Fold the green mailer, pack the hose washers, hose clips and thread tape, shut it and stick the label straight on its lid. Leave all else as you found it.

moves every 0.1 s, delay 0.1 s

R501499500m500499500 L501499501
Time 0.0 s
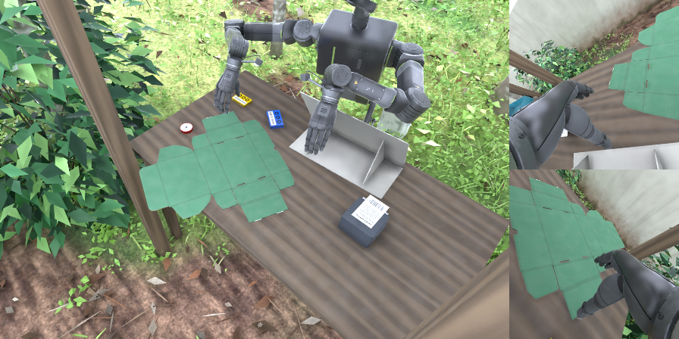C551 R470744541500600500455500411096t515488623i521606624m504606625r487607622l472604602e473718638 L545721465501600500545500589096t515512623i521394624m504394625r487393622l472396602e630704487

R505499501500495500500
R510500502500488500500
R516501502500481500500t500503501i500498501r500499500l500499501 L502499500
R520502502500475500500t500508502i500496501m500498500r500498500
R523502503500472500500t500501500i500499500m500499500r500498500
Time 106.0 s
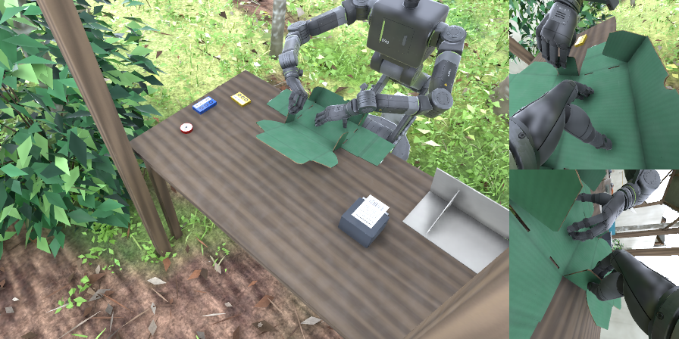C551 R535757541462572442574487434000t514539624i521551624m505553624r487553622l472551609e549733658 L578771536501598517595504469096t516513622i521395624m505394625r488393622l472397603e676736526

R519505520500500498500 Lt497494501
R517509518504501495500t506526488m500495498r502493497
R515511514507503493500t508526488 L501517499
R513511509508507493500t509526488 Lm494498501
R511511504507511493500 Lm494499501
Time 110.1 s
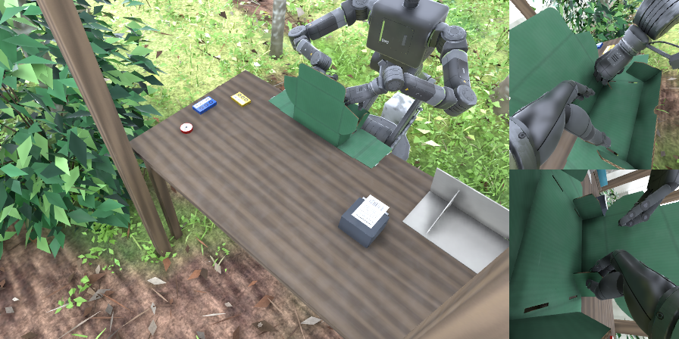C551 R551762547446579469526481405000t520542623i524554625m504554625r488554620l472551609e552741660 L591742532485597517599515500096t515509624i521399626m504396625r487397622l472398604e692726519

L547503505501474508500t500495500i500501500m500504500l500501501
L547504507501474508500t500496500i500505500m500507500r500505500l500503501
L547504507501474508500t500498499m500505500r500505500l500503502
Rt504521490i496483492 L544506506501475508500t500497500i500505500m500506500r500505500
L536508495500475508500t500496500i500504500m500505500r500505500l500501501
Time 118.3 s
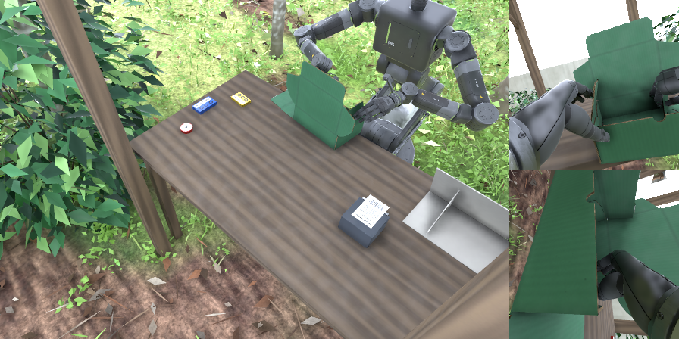C551 R552764548445577468526479406000t514545621i523557626m505555625r487554622l472556610e558742662 L602749523425564484544567560086t515501626i520403627m504398626r487403622l472402606e722746517

R498515501503497498500 L500501506500498500500 B502516486
L500500505500498500500 B502515487
R499515503502498499500 L500500505500498500500 B502514488
R499515502502498499500 L500501505500498500500 B502512489
R499515502502498499500 L500501504500498500500 B501510491
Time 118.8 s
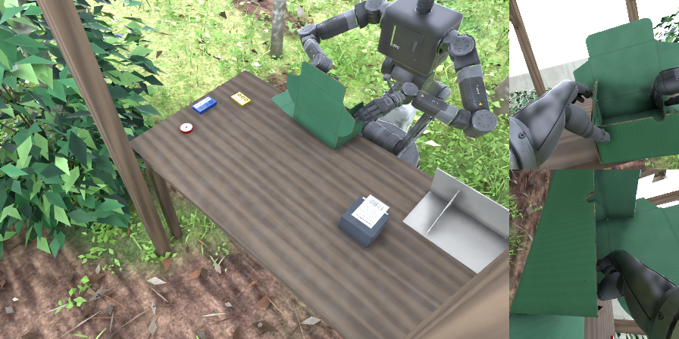C551 R552764547445577468526479406000t514545621i523557626m505555625r487553622l472555610e564741662 L602749523424564485544567560086t515501626i520403627m504398626r487403622l472402606e718749509

R499515502502498498500 L499500504 B501509492
L499500503500499499500 B501507494
B501504496
hold
hold
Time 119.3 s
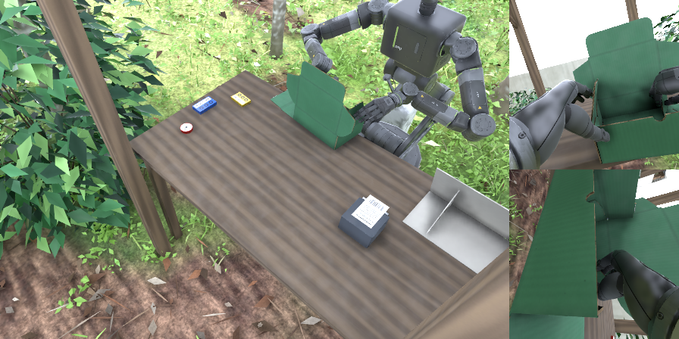C551 R552764547446578468525479406000t514545621i523557626m505555625r487553622l472555610e566741662 L602749523425564485545566560086t515501626i520403627m504398626r487403622l472402606e716750505

hold
R499516502 L499500500
R499516502502500501500
R500518502500502507500
R501518502499503512500 Lt500497500
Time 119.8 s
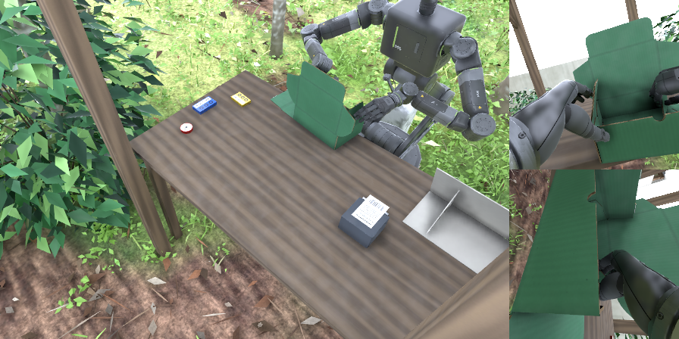C551 R552764548444576468526479406000t514545621i523557626m505555625r487554622l472556610e566741663 L602749523425564485545566560086t515501626i520403627m504398626r487403622l472402606e716750505

R501518502498503514500
R501518502498503514500t505519491i497483493r501494498l502496499 Li501501500l500501501
R501517502498504514500 Lr500501500
R500516501498504512500 Lt500497500i501502500m500501500
R499515501499502507500
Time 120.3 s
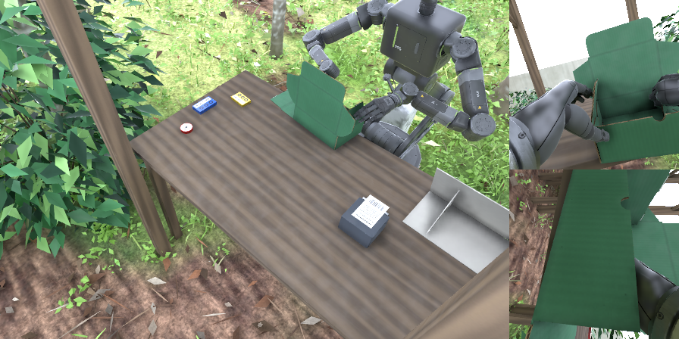C551 R552765548425557467526480406000t512545620i520557625m505556625r487556623l469557610e570750663 L602749523425564485545566560085t515500625i520402626m504398626r487403622l472403606e716750505

R499516501 Lt500497500r500501500l500501500
R499516501499502503500 Li501503500m500501500
R499516501 Lt500497500r500501500l500501500
Lt500497500m500502500r500501500
Lt500496500i501504500r500502500l500501501
L497500500499502499500m500502500
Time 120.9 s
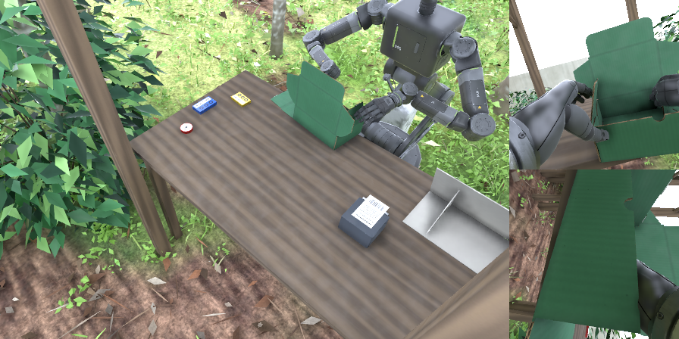C551 R552765548424557468526482405000t512545621i520557625m505556625r487556623l469556610e571750663 L602749523425564485545566560082t515499625i520403626m504400625r488405622l472405606e716750505

L495501501498507496500t500496500i501505500m500502500r500502500l500502501
L492501502496512492500t500495500i501505501m500502500r500502500
R499515501 L490502503494516489500t500494500i501505501m500502500r500502500l500502501
L489504503494518487500i501505501m500502500r500502500
L490505504495519485500t501494500m500502500r500502500l500502501
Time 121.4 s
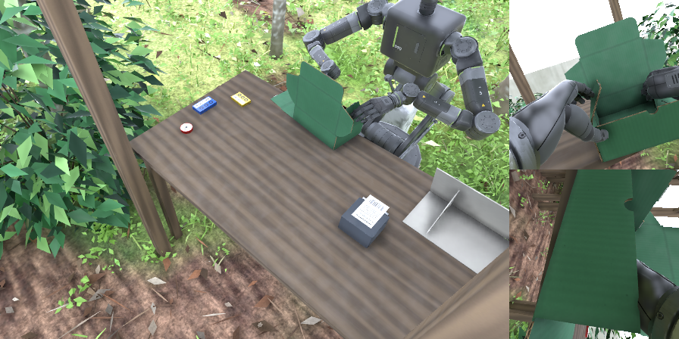C551 R552765548424557469526482405000t512545621i520557625m505556625r487555623l469556610e571750662 L600750524430571492559564549077t515497625i519406626m504403625r488408622l472406608e717744502

L491505504497518484500i502504500m500502500r500502500
L493505504497518484500t500495500i502505500m500502500r500502500l501502501
L495506503498519484500t500495500i501505500m500503500r500503500l501502501
L498505501498521486500t500494500i501505500m500503500r500503500l500503501
L501504499499522488500t500496500l500501500e497464494
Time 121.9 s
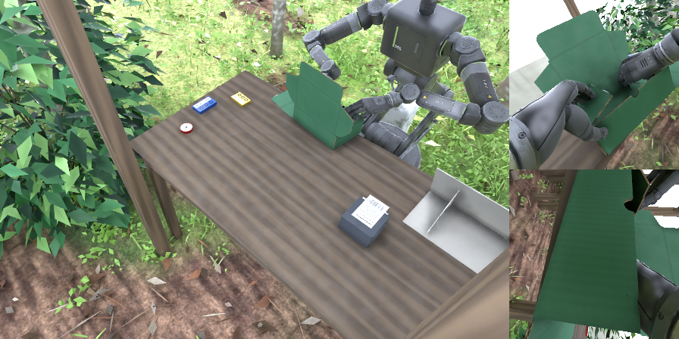C551 R552765548424557469526482405000t512545621i520557625m505556625r487555623l469555610e571750662 L598753527451587507585547522070t516492625i520409625m504406625r488411622l473409609e714728497

L503504497499521490500t499501500i500501500r500499500l500499499
L503504496500521491500t498505500i500498500r500497500l500495499e495481498
L501505496501523492500t498507500i500496500r500497500l499494498e490494499
L499506497501524492500t498504500i500499500m500505500r500500501l499497499
L496506497501524493500m500502500r500501500
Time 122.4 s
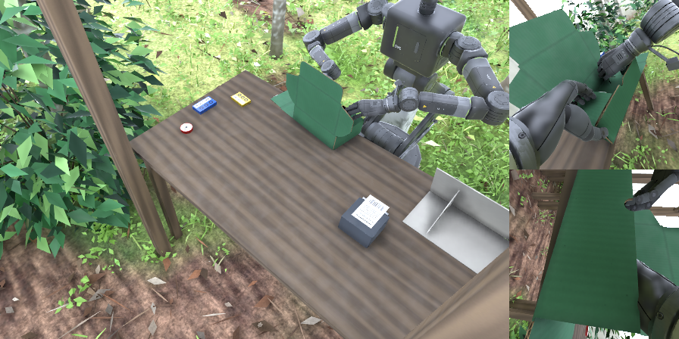C551 R552765548424557469525482405000t512545621i520557625m505556625r487555623l469555610e571750662 L600754526471594520594532487071t516495625i521411625m504407625r487409621l473409608e712716495

L494507497502524494500t498492500i500503500r500505500l500503501
L493507497502524494500t500481499i500508500m500502500l500503501
L493508497502523494500t502472497i500513500m500505500
L494509498502520494500t502472496i500513499m500506499
L494510499501517495500t501474495i500512498m500509499r500504500l500501500
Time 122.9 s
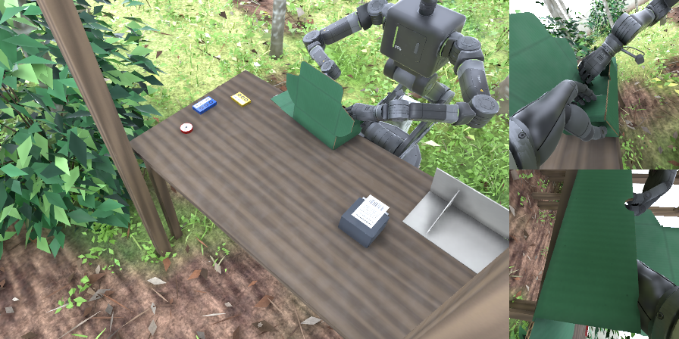C551 R552765548424557469526482405000t511545621i520557625m505556625r487555623l469555610e571750662 L598757524490595530583524450059t516488624i521419626m504411625r488411621l472411609e698721497

L493510500501515496500t500476495i500509498m500510499l500507500
R500515500 L493511500501514496500t498483497i500505500m500507500r500504500l500509500
L493512500500513496500t496487498i500501500m500503500
L493512499500513496500t495489499m500499501r500502500
L494512499500511496500t495491499i500498500m500499500r500502500
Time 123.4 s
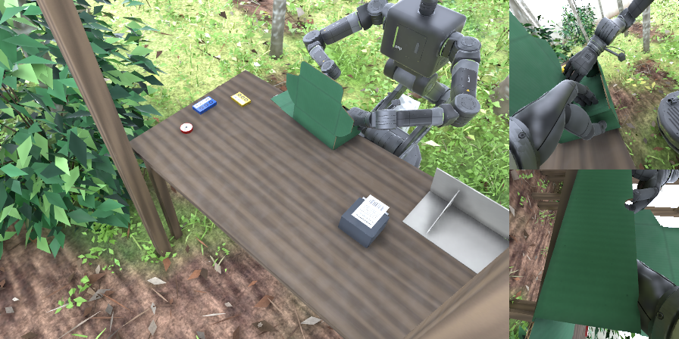C551 R552765548424557469526482405000t511545621i520557625m505556625r487555623l469555610e571750662 L597760521505595532569520430041t519481624i521428624m504421624r488416621l472420609e684723501

L496511499500510496500t497487498i500502500m500501500r500502500
L498510499499507496500t499478495i499508499m500504499r500504500
L500509499499505496500t499477494i499510498m500504499r500504500
L501508500499503496500i499509498r500504500e491497504
L501508501499502496500t498477493i500514497m500507499r500504500l500506500
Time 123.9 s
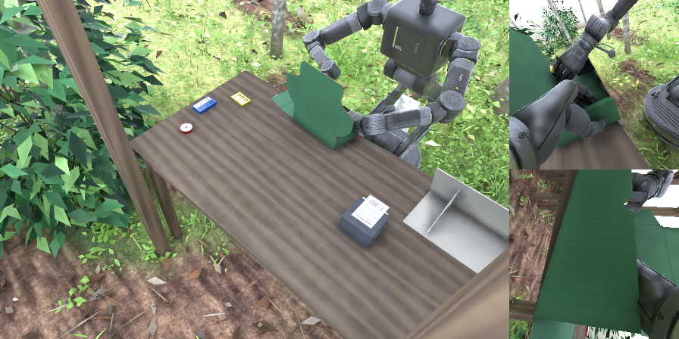C551 R552765548424557469526482405000t511545621i520557625m505556625r487555623l469555610e571750662 L597764520515594530559516421033t518474623i521429624m504423624r488421621l472421609e674723505

L500507501499502496500t498480494m500507499r500504500l500507500
L500506502t498481495i500512498m500506500r500504500l500506500
L499504503500502498500t498482495i500510498m500505500r500504500l500505500
L499503503500502498500m500504500r500504499l500504500
L499502503500502498500t498482494i500509497m500505499r500504499l500505500
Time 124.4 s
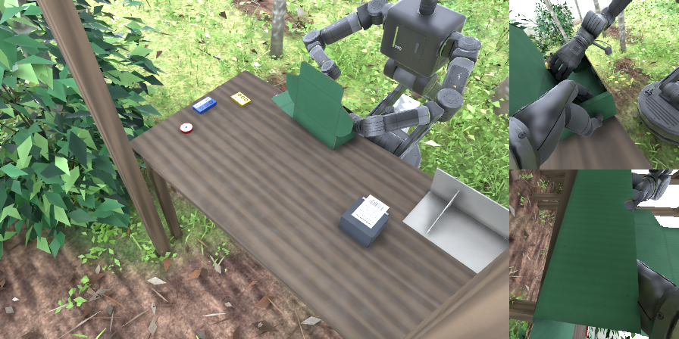C551 R552765548424557469526482405000t511545621i520557625m505556625r487555623l469555610e571750662 L598765518520594528557512419014t518465621i521439623m504432623r488427621l472429609e672721506

L499502503500502498500t498482494
L499502503t498482494i499507498m500503500r500502500l500503500
L499501503500502499500i499507498m500503500r500502500l500503500
L499500503500502498500t498482493i499509497m500503500
L498499503500502498500i500511496r500502500l500503500
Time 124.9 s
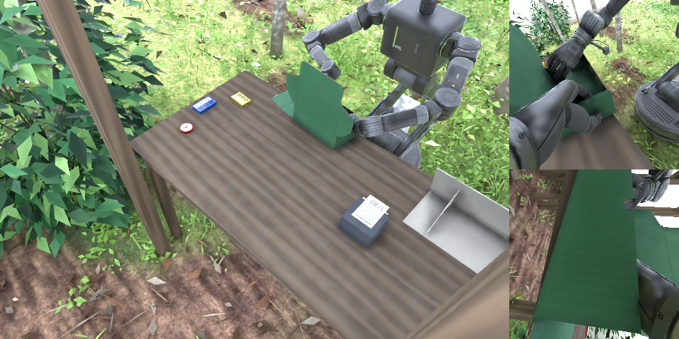C551 R552765548424557469526482405000t511545621i520557625m505556625r487555623l469555610e571750662 L599765517523594527555510417007t517461621i521442623m504437623r488431621l472435609e670721507

L498499503500502498500i500512496m500502500
L499499503t499482493m500502500l500502500
R500514501 L499499503500501498500t499481493r500502500
Lt499480492i499512496m500502500l501502500
Li499514495m500502500
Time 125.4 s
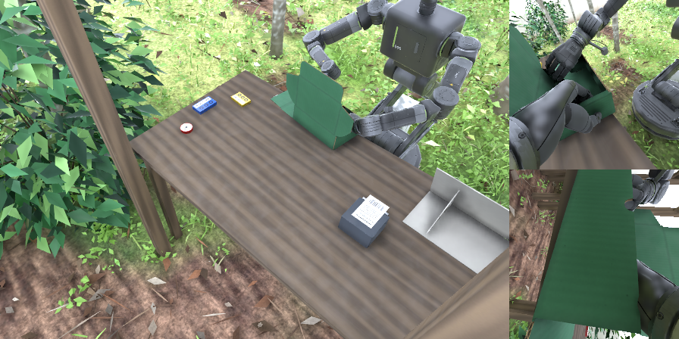C551 R552765548424557469526482405000t511545621i520557625m505556625r487555623l469555610e571750662 L599764517525593526554509416005t517461622i521442624m504441623r488434621l472438609e668720508

Lt499480492r500501500l500502500
R499513501 Lt499479491i500515494m500503499r500501500l500502500
R499511501499500501500 L499501503
R499508501500500499500 L499502502r500501500
R499506500500500498500 L500503502r500501500
R498503501501500497500 L500504502r500501500
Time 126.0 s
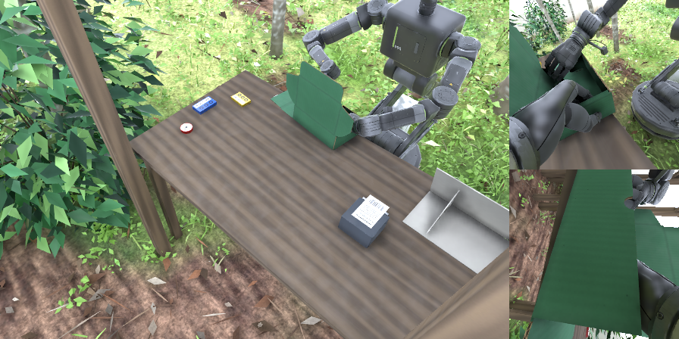C551 R552765548425558469526482405000t511545621i520557625m505556625r487555623l469555610e570749662 L599764517526593526554509416004t517461623i520442624m504442623r488436620l473441609e668720508

R498501501502499497500
R498500501502499497500
R498500501501500498500
hold
R500501501 L501504503
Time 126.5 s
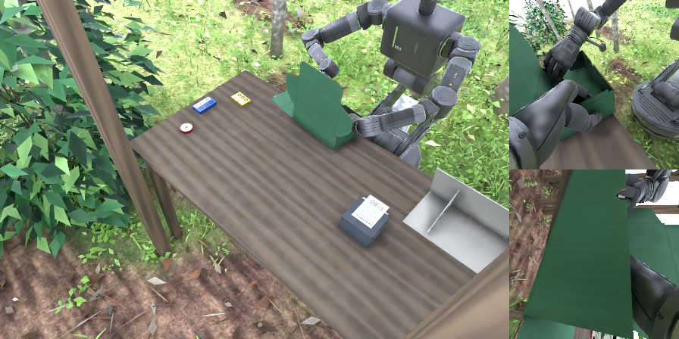C551 R551765548428562470526484405000t512545621i520557626m505556625r487554623l470555610e569747662 L598764517526593526554509416004t517460623i520442624m504442623r488437620l473441609e668720508

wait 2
Rt505520491i500483493l502498499 L501505503t498482493i500513496r500501500
L501509502t497485494i500511496m500502499
L501513502t497487495m500501499
L502516502t496488496
L502517502t496489496i500510496
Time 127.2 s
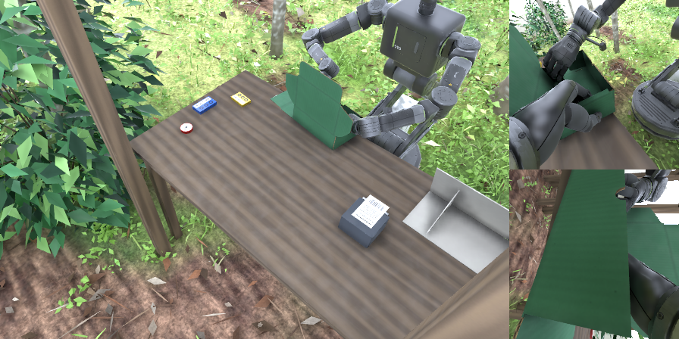C551 R551765548428562470526484405000t513544621i522556626m505556625r487554623l470554609e569747662 L598766517525593526554509416004t517461623i521442625m504442623r488438620l473441609e668720509

L502514502t497489496
L502512502m501500500
L502514502t497490496i499509497
L502514502t501487495i499507498m500499501
hold
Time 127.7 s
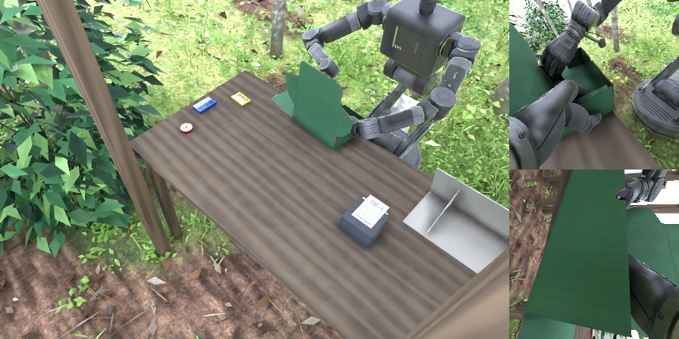C551 R551765548428562470526483405000t513544621i522556626m505556625r487554623l470554609e569747662 L598768517524594525553509416005t516462623i521442624m505442622r488438620l472441609e667722509

hold
L503512502
Li499507498
Rt504521490i498483493l502499500
L503514502502499496500
L504516502503499495500
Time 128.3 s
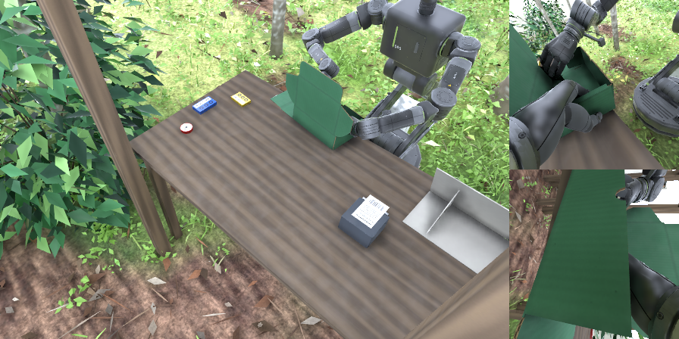C551 R551765548428562470526483405000t513544621i522556626m505556625r487554623l470554609e569747662 L598768517524594524553509415005t518461623i521442625m504441623r488438620l472441609e668722509

L504517503504499494500
L504518503504499493500
L504518502504499493500
L504519502
L505519502505498493500
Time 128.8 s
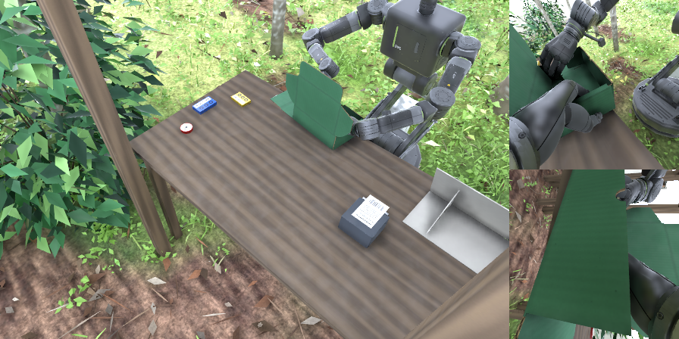C551 R552765548428562470526484405000t512544621i521556626m505556625r487555623l469554610e569747662 L598769517524594525552509415005t518462623i521442625m504441623r488438620l472441609e666722510

hold
L505519502504499492500
hold
hold
hold
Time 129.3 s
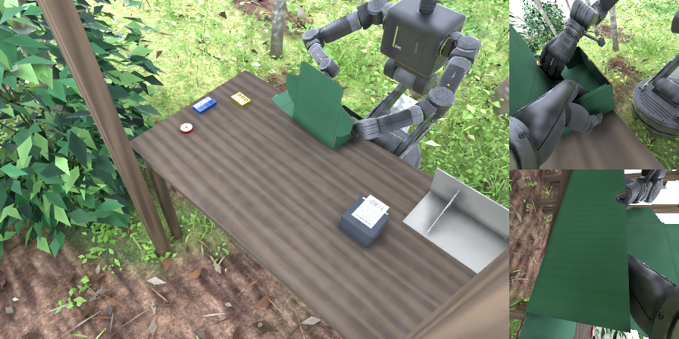C551 R552765548428562470526484405000t512544621i521556626m505556625r487555623l469555610e569747662 L598769517524594525552509415005t518462623i521442625m504441623r488438620l472441609e666722510

hold
L505519503
R498500499500501498500t502514494i499488496m500495498r500496498l502499500 Lt499482493i500509496m500501500
R496496499501505494500t501503499i500497499m500499500r500499500l501500500 Lt500476490i500512495m500502499r500501500
R492491498503509490500t500499500i500501500m500501500r500501500l500501500 Lt501476489i499513495
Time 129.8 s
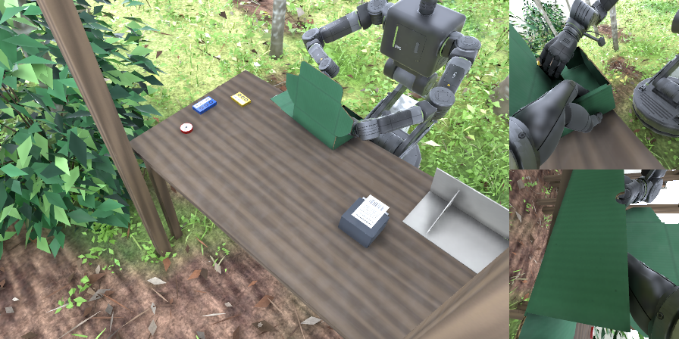C551 R552765548428563470525483405000t512544621i521556626m505556625r487555623l469555610e569747662 L598769517524594525552509415005t518462623i521442625m504441623r488438620l472441609e666722510

R489486498504512487500t500499500i500502500r501501500l500502500 L505519502i499513495m500502499
R488485499505510485500t500502499i500501500m500500499r500499499l500499500 Lr500501500
R491489502505503486500t500502499i500501500m500500499r500498499l500501500 Lt500478490
R493493505504495487500t500499499i500504500m500504500r500501499l500504500
R495497509504487488500t500499499m500504500r501501499
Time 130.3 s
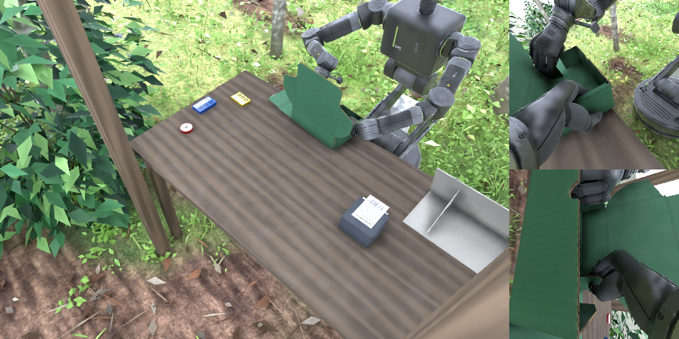C551 R548760549441579484509487401002t512540622i522558626m505558625r487560624l469556610e567741655 L598769517524594525552510415004t518459622i521440625m504441623r488438620l472441609e666723510

R497499510503481489500t500499499m500504500r501501498
R499500510503478489500t501495501i500503500m500503500r501503497l501506500
R500501509503479489500t502491502i500503500m500503500r501504497l502507499
R502501510502480490500t502493502r500505499
R508501513502482491500t501494502i499503500m499503500r499504501l502505500
